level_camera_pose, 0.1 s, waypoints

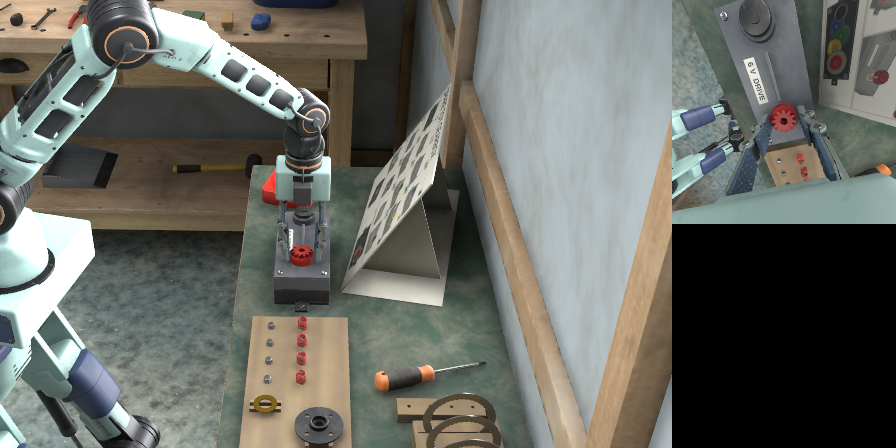R -38 960 1342, -1 100 0, 100 1 1, 45. Base. Camera 1051, 1 56 83, 100 -3 0
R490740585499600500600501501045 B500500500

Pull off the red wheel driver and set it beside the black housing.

R491739585500600500600500501035
